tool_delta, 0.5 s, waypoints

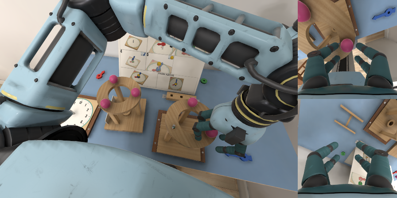R 343 267 258, 0 100 0, -94 0 -34, 40, tips 18 -29 131, 19 28 131, -19 27 130, -19 -28 131. L 165 313 75, -4 100 -7, 84 -1 -55, 39, tips 19 27 131, 19 -28 131, -19 -27 131, -19 27 131. Head 21 58. Camera 517, 0 85 53, 100 0 0

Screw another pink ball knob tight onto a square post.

R500500500500500500500t500500500i500500500m500500500r500500500 L514516498487499343500t500500500i500500500m500500500
